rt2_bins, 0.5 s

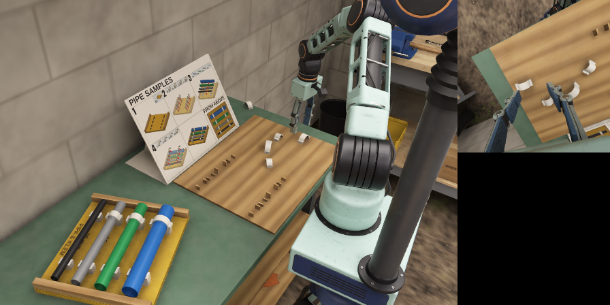R 328 -492 95, 0 0 -100, 25 97 0, 65. Base. Camera -70 749 943, 38 -69 -61, -87 -50 2

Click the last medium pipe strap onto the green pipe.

0 119 110 112 128 127 137 135 128 128 128
